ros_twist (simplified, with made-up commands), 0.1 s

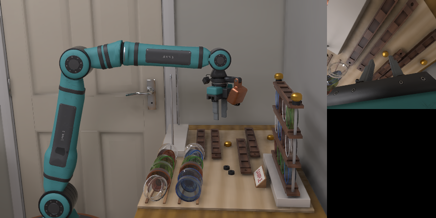R 712 196 134, 1 -1 -100, 41 91 -1, 41. Camera 1047 -1423 560, -32 92 -23, 95 33 -3

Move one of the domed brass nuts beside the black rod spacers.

twist: {linear: {x: 0.042, y: 0.002, z: -0.086}, angular: {x: 0.02, y: 0.00, z: 0.15}}
gripper: {position: 0.041}
